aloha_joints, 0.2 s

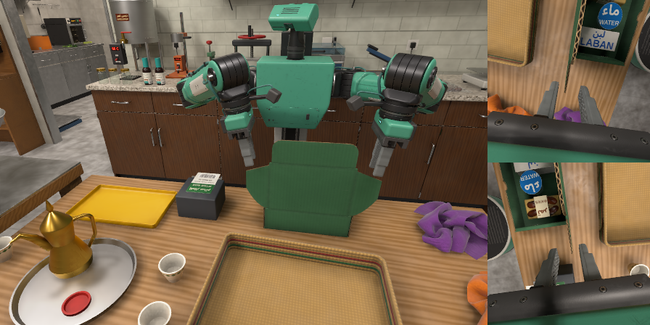R joints 96 14 -71 52 91 -100 -53, 761 -89 217, 2 22 -97, 100 3 3, 31. L joints 97 24 -75 55 -91 105 -59, 761 208 216, 2 -9 -100, -100 2 -3, 30. Torso joints 497. Base. Camera 1366 11 529, -87 -17 -47, -18 98 -2
[1.696, 0.411, -1.300, 0.956, -1.596, 1.826, -1.029, 0.27, 1.671, 0.246, -1.236, 0.900, 1.584, -1.752, -0.917, 0.28, 0.497, 0.000, 0.000, 0.000]

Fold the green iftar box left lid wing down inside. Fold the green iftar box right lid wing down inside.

[1.654, 0.437, -1.308, 1.010, -1.608, 1.784, -1.001, 0.27, 1.629, 0.255, -1.241, 0.932, 1.560, -1.714, -0.900, 0.28, 0.497, 0.000, 0.000, 0.000]
